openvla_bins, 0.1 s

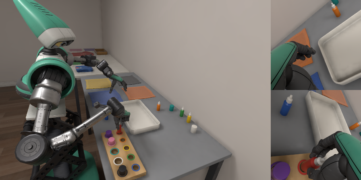R -91 202 848, -6 90 42, 23 -40 89, 17, tips 15 29 124, 23 61 125, 6 61 125, -10 43 56, -22 42 51. L -126 6 1103, -5 90 43, -90 14 -40, 96, tips 15 12 123, 21 -106 124, 4 -106 125, -13 -107 122, -28 -104 102. Base. Camera 1446, 5 -90 -43

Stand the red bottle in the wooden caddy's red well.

129 129 128 129 129 127 7 128 128 128 128 128 128 128 128 128 128 128 128 128 128 128 128 128 128 128 128 128 255 128 128 128 128 128 128 128 128 128 128 128 128 128 128 128 128 128 128
